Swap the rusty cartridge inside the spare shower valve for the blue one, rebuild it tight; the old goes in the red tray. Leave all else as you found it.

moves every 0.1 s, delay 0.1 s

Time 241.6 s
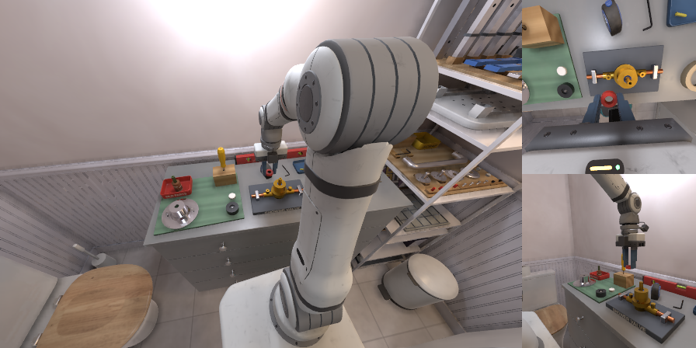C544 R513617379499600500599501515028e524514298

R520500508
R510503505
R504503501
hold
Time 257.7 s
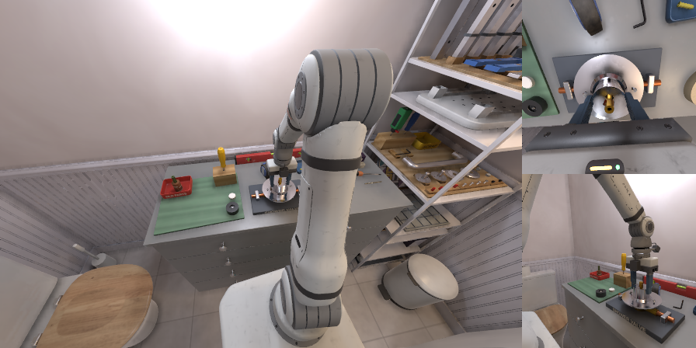C544 R522639383500600500599500515058e525518312

hold
hold
hold
hold
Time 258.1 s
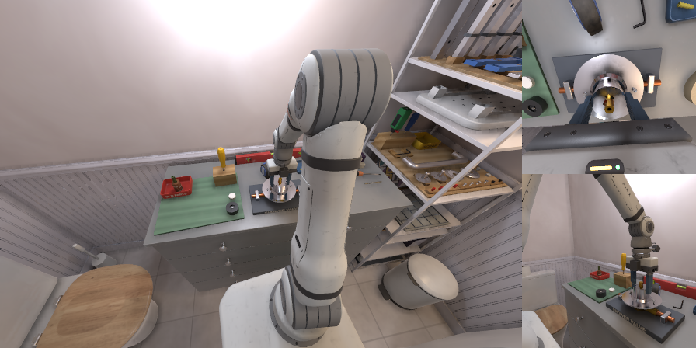C544 R522639383500600501599500515058e525518312

hold
hold
hold
hold
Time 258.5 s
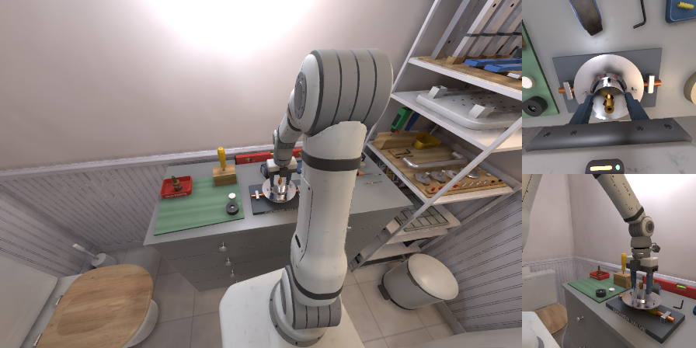C544 R522639383500600501599500515058e525518312

hold
hold
hold
R500501500
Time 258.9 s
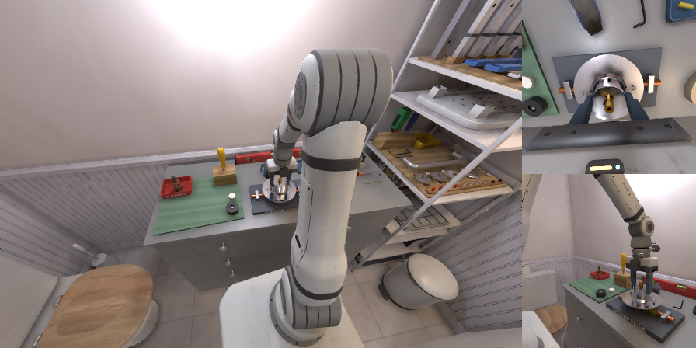C544 R522639382500600500599500515058e525518312

R501500500
R501497500
R501495500
R500493500500501500500
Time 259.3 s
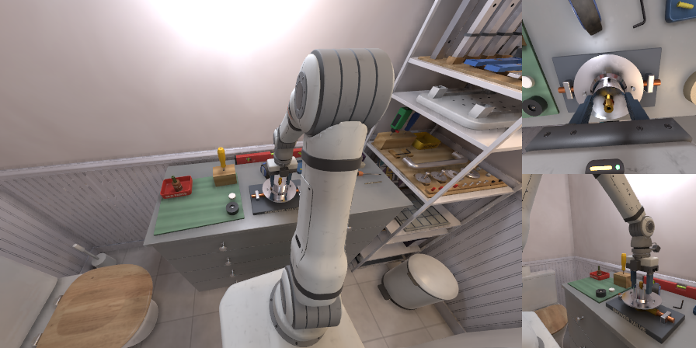C544 R523638382500600500599500515058e525518312

R500494500
hold
hold
R500497500500500501500
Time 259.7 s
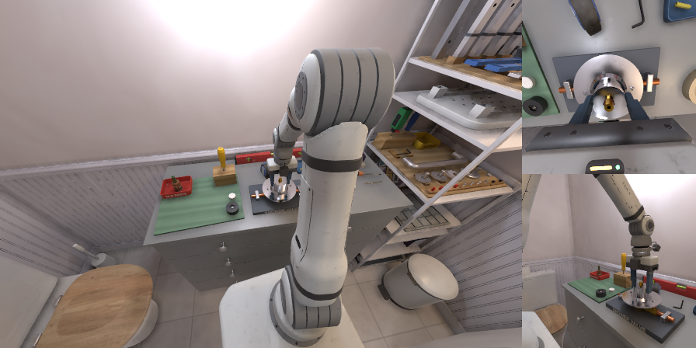C544 R523637382501600500599499514058e525518311

R501500500
R500501500
R500503500
R500505499
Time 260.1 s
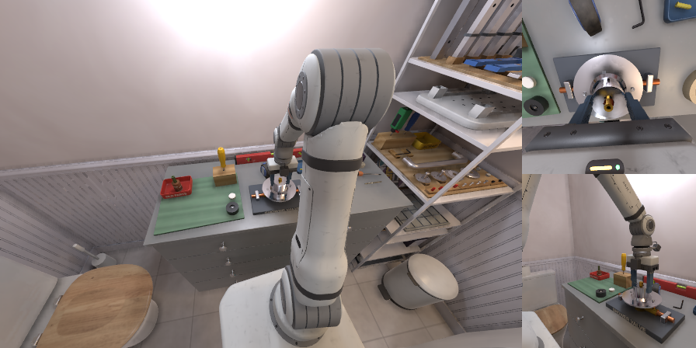C544 R523638383500600500599500514058e525518312

R500504499
hold
hold
hold
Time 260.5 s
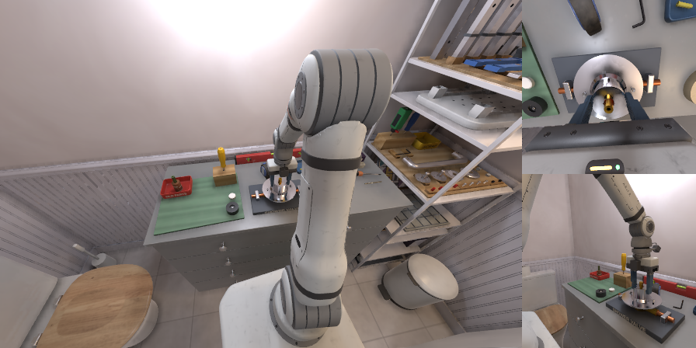C544 R523639383500600500599500514058e525518312

hold
hold
hold
hold
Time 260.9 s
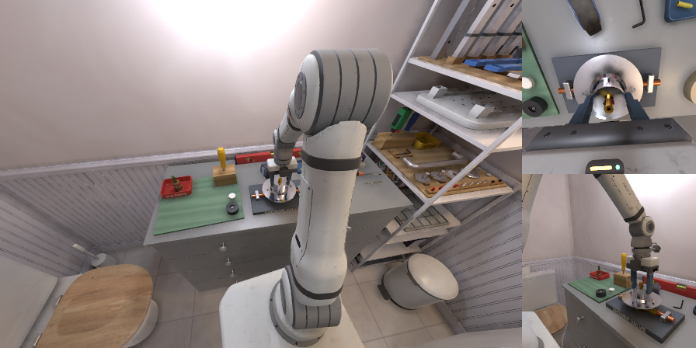C544 R523639383500600500599500514058e525518312

hold
R500500500
R500498500
R500496500
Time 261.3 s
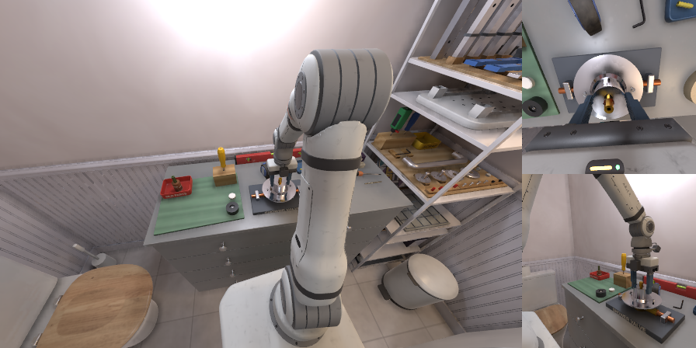C544 R523639383500600500599500514058e525518312

R500496499
R500496499
R500496500
R500495500
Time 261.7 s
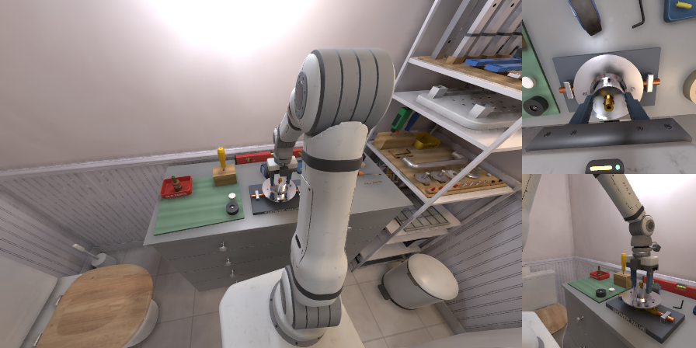C544 R523638382500600500599500514058e525518311

R500494500
R500493500
R501495500
R500495500
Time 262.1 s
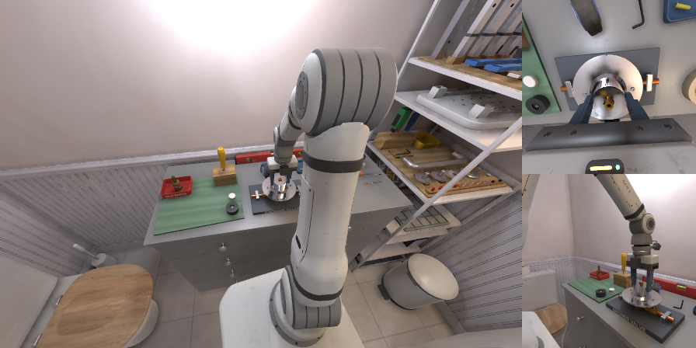C544 R522636382499600500599501514058e525518311

R500495500
R500495499
R500495500
hold
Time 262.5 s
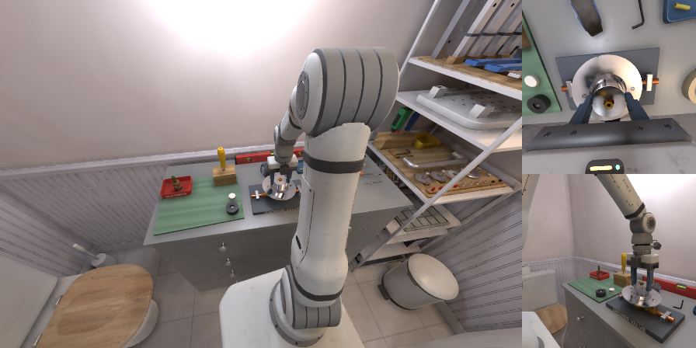C544 R523636382499600500599501514058e526518310

R500495500
hold
hold
R500497499
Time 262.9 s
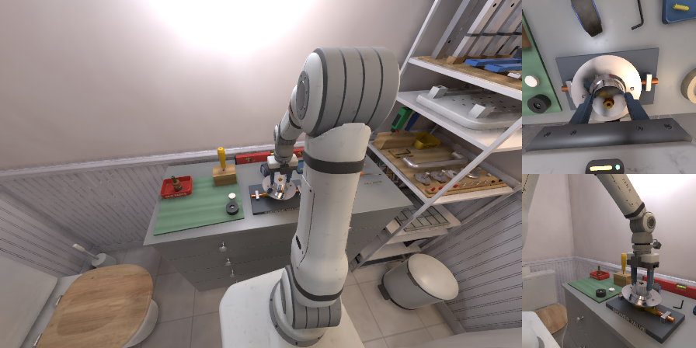C544 R523635383499600500599501514059e526518310

hold
hold
hold
hold
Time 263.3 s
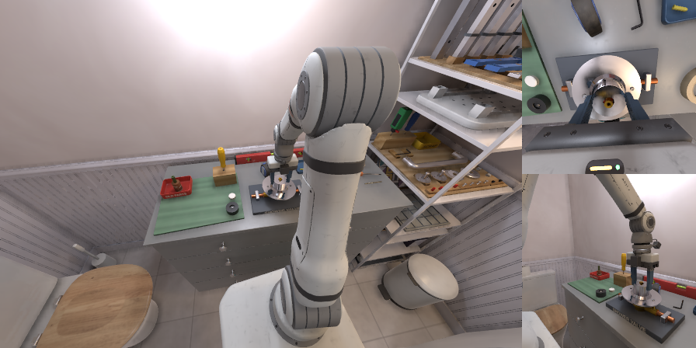C544 R523635382500600500599500514058e526518310

hold
hold
hold
hold
